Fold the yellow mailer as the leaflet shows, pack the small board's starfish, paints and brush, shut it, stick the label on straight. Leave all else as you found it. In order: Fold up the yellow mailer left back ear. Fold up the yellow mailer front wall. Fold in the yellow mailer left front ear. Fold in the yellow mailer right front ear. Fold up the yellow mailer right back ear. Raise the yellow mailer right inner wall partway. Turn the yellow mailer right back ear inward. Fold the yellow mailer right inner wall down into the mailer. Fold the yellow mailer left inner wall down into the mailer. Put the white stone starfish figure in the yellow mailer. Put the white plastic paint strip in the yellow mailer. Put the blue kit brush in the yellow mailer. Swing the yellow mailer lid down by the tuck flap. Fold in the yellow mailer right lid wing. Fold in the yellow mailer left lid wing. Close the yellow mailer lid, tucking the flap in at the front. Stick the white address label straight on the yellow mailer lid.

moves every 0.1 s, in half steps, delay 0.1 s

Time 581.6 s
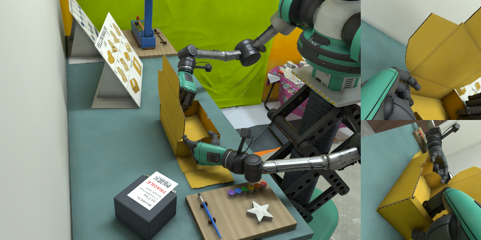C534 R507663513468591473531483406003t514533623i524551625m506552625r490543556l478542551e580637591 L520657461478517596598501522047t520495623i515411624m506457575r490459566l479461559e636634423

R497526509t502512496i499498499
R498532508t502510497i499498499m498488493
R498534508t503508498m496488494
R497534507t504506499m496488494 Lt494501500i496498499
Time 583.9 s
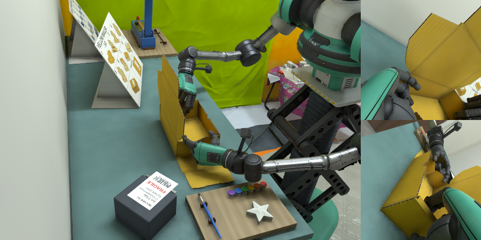C534 R507665513468591474530484406027t514525624i524567626m507566625r490543558l478541552e581638591 L520657461478517596597501522049t520497624i515410625m507456575r490459566l479461559e636634423

R497502499506500494500t501502500i499503498m500499500r499500504l501498503 Lt494501500
R496496498512500482500i499500499m500495501r500501505l501498503 Li496499499
R492492495519500474500i499497500r500500505 Lt494501500
R491488497521502470500i500495501m500496500l500500502 Lt495501500
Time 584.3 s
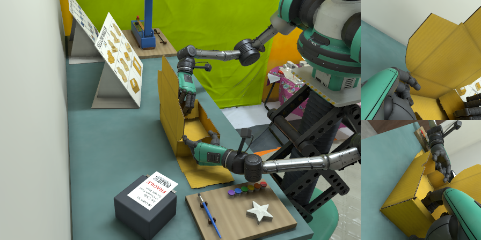C534 R507664513473594477529486405036t515524624i523576624m506573625r490541563l479538557e578636590 L520657461478517596597501522048t521496623i515410625m506456574r490459566l479461559e636634423

R491486497523502469500i501494501m500496499r500499501
R491488497523502469500i501496501m500495499l500501501 Lt495500500
R491478497520500475500i500497501 Li496498499
R489460498513500487500 Li497498498m500500501
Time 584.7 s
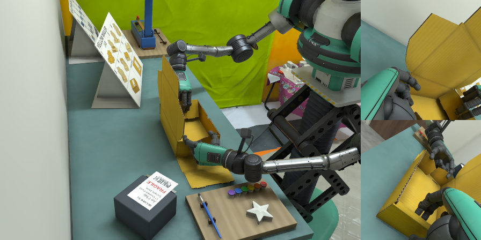C534 R507661513495600493526494404031t515524624i524571625m506570626r490540566l478538559e568629583 L520657461478517596597501522048t521496624i515411624m506456574r490459566l479461559e636634423

R484452505508500497500
R481464522 Lt495501500m501500501
R482480528503500501500
R490494518m500501500
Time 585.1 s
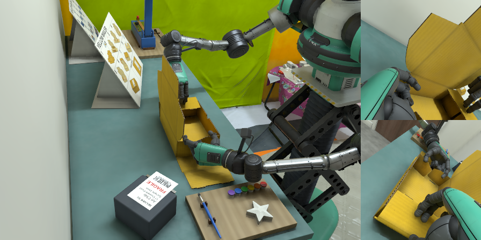C534 R505652515500600499526499403029t515524624i523569626m506567625r490540566l478539559e563623581 L520657461478517596597501522047t521496624i515411623m506457575r490459566l479461559e636634423

Rm500502500 Li496497500
hold
hold
Lm499500499
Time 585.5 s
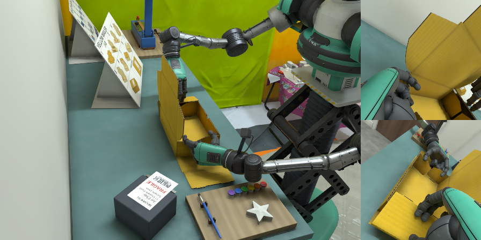C534 R504651518500600500526500403029t515524624i523569626m506569625r490540566l478539559e563623582 L520657461478518596597501522048t521496624i515410624m507456575r490459566l479461559e636634423

R497502499t500497500i500503500m500503500
R497484502494500499500t500492500i500510499m500508500
R495464508486500497500t500487500i500514499m500513500 Lt495502499
R496470512477502494500t500483500i500517500m500517500 Li496499499
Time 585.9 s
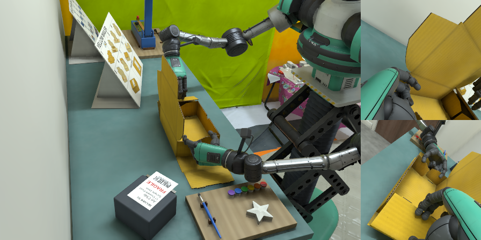C534 R504648518500600497526497403040t515520624i523575625m506574625r490540566l478539559e562623582 L520657461478517596597501522048t521496624i515410624m506456574r490459566l479461559e636634423

R496488512470502491500t500482500i500517500m500518500
R496500512465500489500t500481500i500514501m500518500
R494502513465500489500t500482499i500515500m500518500
R495504515466500491500t500487499i500512499m500513500
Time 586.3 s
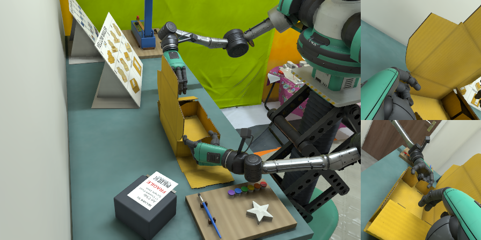C534 R503644520506596474524474407084t515497624i524596626m506596625r490540566l478539559e564625584 L520657461478518596597501522048t521497623i515411624m506456574r490459566l479461559e636634423

R497504514466500491500 Lt494501501i495498500m501500501
R497506514467502490500 Lt494500501
R496506512466502488500 Lt495499500
R495506510465500489500 Lt494499500i496499499
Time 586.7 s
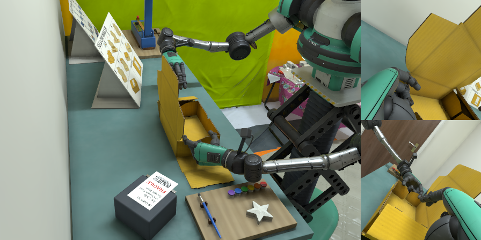C534 R503644523512587452521450416096t515488623i524605624m506606625r490540566l478539559e567628585 L520657461478518596597501522048t521497624i515410625m507457574r490459566l479461559e636634423

R495508510466500491500 Lt495500500
R497510509466500491500
R498510508467500490500 Lt496501500
R498516504469500492500 Lm499500500
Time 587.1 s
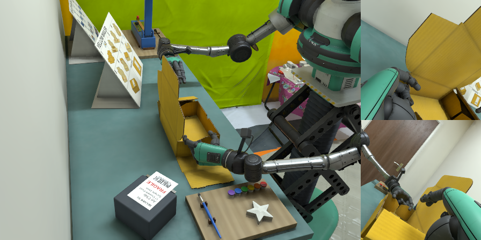C534 R503644524517570431517429432096t515488623i524605624m506606625r490540566l478539559e569630584 L520657461478518596597501522047t520496624i515411624m507457575r490459566l479461559e636634423

R500526500473500491500
R504552481482500495500
R508572461 Li496499499
R510548456499500498500
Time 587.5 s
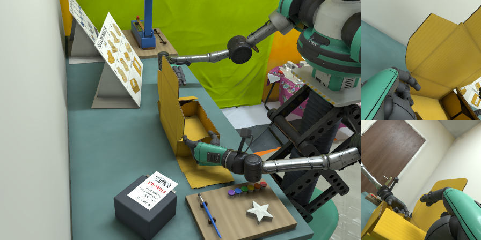C534 R505651522520557420514418445096t515488623i524605624m506606625r490540566l478539559e568630580 L520657461478518596597501522047t521496624i515411624m506457575r490459566l479461559e636634423

R506506465497500499500
R504488473500500500500
R504488476506500501500 Lt496501499
R504492476510500501500
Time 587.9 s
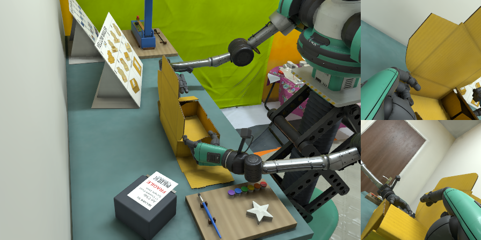C534 R506652515520556420514417445096t515487623i524605624m506606625r490540566l478539559e569631576 L520657461478518596597501522047t521496624i515411624m506457575r490459566l479461559e636634423

R505494475510500501500 Li496498499
R505494475508500502500 Lt494502500
R505496475508500502500t500502501 Li496497499
R504500473509500503500 Lm501500499
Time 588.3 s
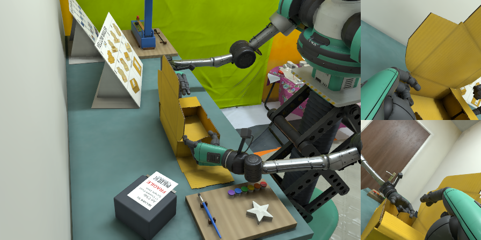C534 R508650510519562424515422440096t515486622i524605624m506606625r490540566l478539559e571633575 L520657461478518596597501522047t521496623i515411624m506457575r490459566l479461559e636634423

R504502473509500503500t500508503i500498501m500498500
R502504482508500502500t500503501i500492501m500492500
R500506493506500501500i500489501m500488500
R500508496506500501500i500488500m500488500 Lt494502500
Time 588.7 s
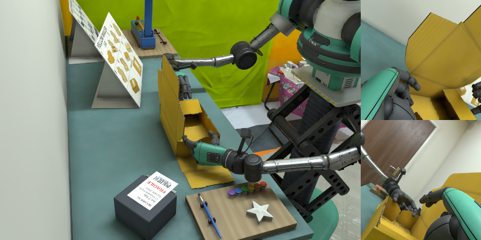C534 R509650507518568428516426434096t515486622i523600626m506602625r490540566l478539559e572634575 L520657461478518596597501522048t521496624i515411624m507457574r490459566l479461559e636634423

R498510497508500502500i500490500m500488500 Lm500499500
R498512497508500502500i500489500m500488500
R498512497508500502500t501505502i501500500m500499500 Lt495502500m499500501
R498512497508500502500t501509503i500501500m500501500r500500499 Li496497499
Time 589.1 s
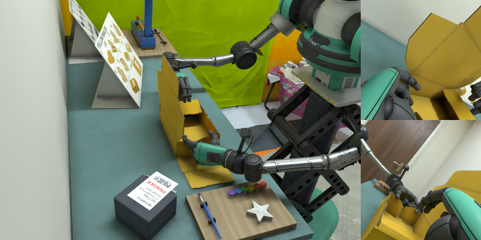C534 R509652506517572432518430430084t515487623i523586626m506586625r490540566l478539559e572634575 L520657461478518596597501522048t520497624i515411624m507456574r490459566l479461559e636634423

R497512499508500502500t501511503i500499500m500500499r500500498l501500499
R497512499508500502500m500497500 Lt496501500
R499512498508500502500t500509502m500497500r500500498l500500498 Lt496501499
R498512497508500502500i500498500m500498500
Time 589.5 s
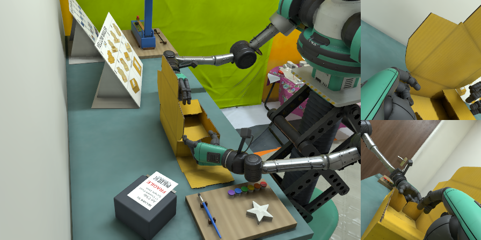C534 R509653507515576437519436426077t515493625i524585626m506586625r490540564l479539558e572634576 L520657461478518596597501522049t521497624i515410624m506456575r490459566l479461559e636634423

R498512497507500500500
R498510497 Lt494501500
Rt501506501i500498500m500498500
R498506497500500500500 Lt494502500i496498499
Rm500498500 Lm501500500
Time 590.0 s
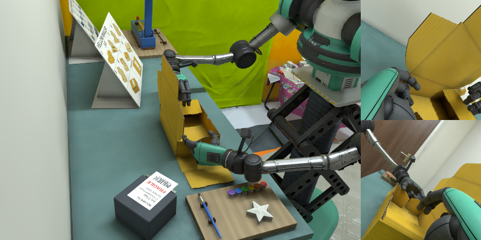C534 R509655507515579441519439423073t514496625i524584626m506585625r490540563l478539557e572634576 L520657461478518596597501522048t521496624i515410624m506456575r490459566l479461559e636634423

hold
Lt495501500
R498506497 Lt494501500
R499508498503500501500
R499510498506500501500t500505501
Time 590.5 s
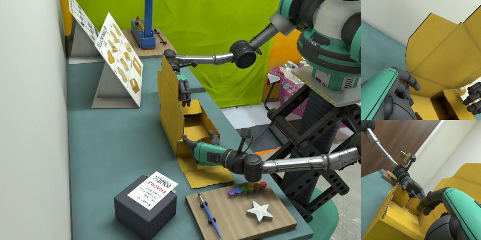C534 R508655507514580441519440423070t515497625i524582626m506583625r490540563l478539557e572633577 L520657461478518596597501522048t520497624i515411624m507456575r490459566l479461559e636634423

R499512498508500502500t500506500i500498499m500498500 Lt494501500
R497512499508500502500i500498500 Lm499500500
R497512499508500502500i500498500
R497510499508500505500t501504500i500498500m500498500r500501499
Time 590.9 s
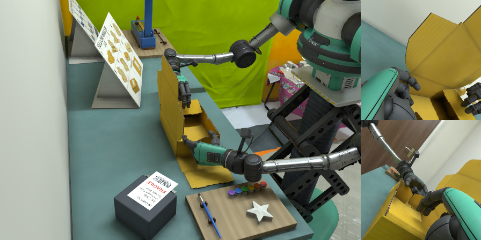C534 R508657508513583446520445419064t514502625i523581625m506581625r490540563l478539557e572633577 L520657461478518596597501522048t520497624i515411624m506456575r490459566l479461559e636634423

R496510500506502517500t501504500i500497500m500497500l501501500
R496510500503502531500t500504500i500497500 Lm500500499
R496510500503502538500t500504500i500497500m500497500
R494510499503502538500t499505500i500497500m500497500 Lt494501499
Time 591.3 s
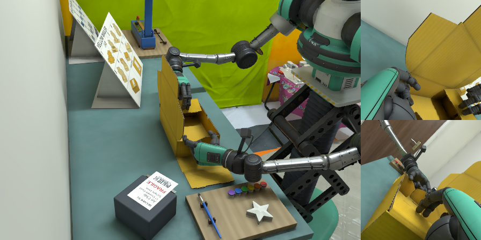C534 R508658509499587450528452417059t516504625i523577625m506579625r490541563l479540557e574635579 L520657461478517596597501522048t520497624i515411624m506456574r490459566l479461559e636634423

R497514499511504531500 Li497498500
R502520499520506523500t499505500i500497500m500497500
R502522499525510520500t500504500i500496500m500497500
R502520499525510517500t500504500m500497500 Lt494502500i496499499
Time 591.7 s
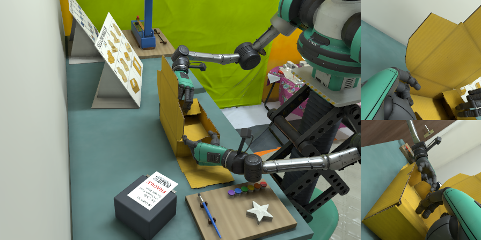C534 R507660509478589460533468411051t515509625i523575625m506575625r490541563l479540557e579638583 L520657461478517596597501522048t521496623i515410624m506456574r490459566l479461559e636634423

R503516501526510514500t500505499i500496499m500496499 Lm501501501
R502512503526510511500t500505499i500495499m500496499 Li496500499
R499510503524510508500t500505499i500493499m500495499
R498510501518508505500t500504499m500495500
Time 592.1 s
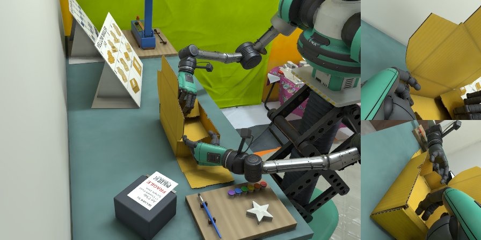C534 R507662510467592479528488405042t515515624i523573625m506570624r490541563l479540557e581639586 L520657461478517596597501522048t521497624i515411624m507457574r490459566l479461559e636634423

R498506501509504503500t500504500i500492500
Rt500504500i500493500m500496501 Lm499499500
Rt500504500i499492499m500496500
R497504499t500504500i499492499m500496500 L497504499500500500500
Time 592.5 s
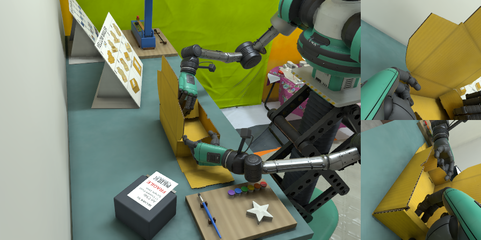C534 R507663510464592486526495404033t515519624i524568626m506565625r490541563l479540557e580639587 L520657461478517596597501522048t521497624i515411624m506457574r490459566l479461559e636634423

Rt500505500i499492499m500496500
Ri500493499m500496500 Lt494501500
Rt500506499i500493499m500496499 Lt495500500
Rt500509499i500493499m500495499
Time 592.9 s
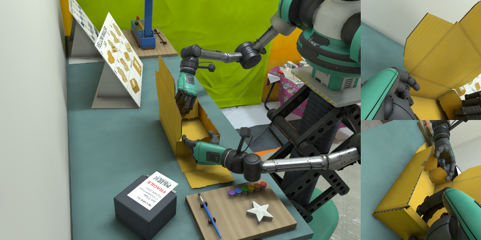C534 R507663510465592486526495404024t515522624i524562625m506561625r490541563l479540557e580639587 L520657461478518596598502522050t518498624i513410624m506456574r490459566l479461559e636634423

Rt500510498i499493499m500495499l500500499 Lt496499500i499500500
Rt500511498i499493498m500495499r500500499 Lt496498500
Rt501513497i499493498m500495499
R501502497502500499500t501514497i499494499m500495499 L502518496501500497500t495498500i500501500m501500500
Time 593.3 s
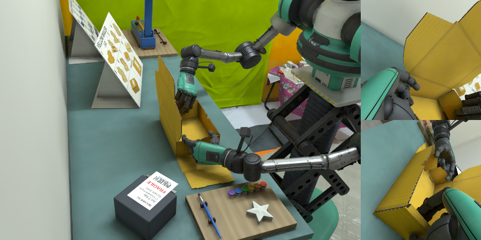C534 R507663511464592486526495404016t515525624i523557625m506556624r490541562l479540556e580639587 L520657461478518596598501522050t517498624i513410624m506456574r490459566l479461559e636634423

R502502499504502500500t501515497i499495499m500495499r500500499 L504524495502500496500t495497500
R502504499507502500500t502515496i499495499m500495498l500500499 L503524498t495497500
R501506497508502502500t502516495i499494498m499493497 Lt495497500
R501510497511502502500t503516495i499493498m499492497 L501520497501498497500
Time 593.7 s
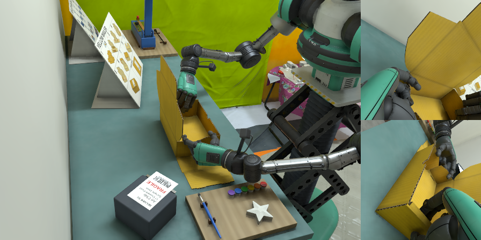C534 R507663512464593490525499403007t515530623i523552624m506552624r490541561l479540555e580638587 L520657461479517596598500522048t520497624i516411624m507456574r490459566l479461559e635634423

R500514496514502503500t503516495r500500499
R498512497511502502500t503518495i499494499m500492497 Lm499500500
R499508498503500501500t503519494i499493498m500492496l500500499
R498506501490494495500t503521493i499492497m499490495r500501499 Li496499500
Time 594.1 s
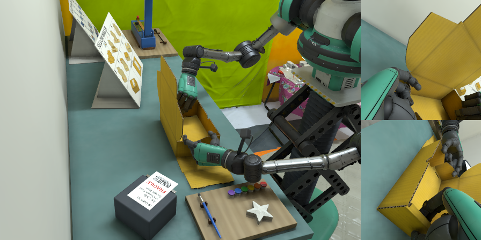C534 R507664512462592497523506403004t515531623i523550625m506551624r490541560l478540555e579638587 L520657461478517596598500522047t520496624i516411624m506456574r490459566l479461559e636634423

R497506507476490492500t503523492i498491497
R498504508467486490500
R497502509467486490500t504524491i497490496m501488494l501501499
R495502508467486490500t504524491i497488495m502487493r500500499 Lt493499500i495500499
